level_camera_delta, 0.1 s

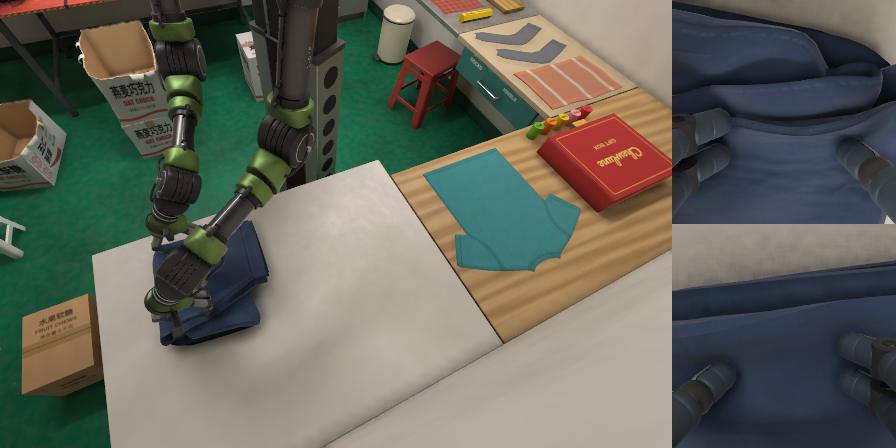R -379 809 376, 4 99 -10, 92 0 39, 60, tips 0 -37 145, 12 39 147, -12 40 147. L -326 805 198, 1 100 0, -93 1 -37, 62, tips 0 40 145, 12 -39 146, -12 -39 147. Base. Camera 865, 4 87 50, 100 -5 0

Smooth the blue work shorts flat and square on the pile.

R493503501501500500503t500495500i500498499m500498500 L498503499500500501499t500502500i500501500m500502500 B500500500
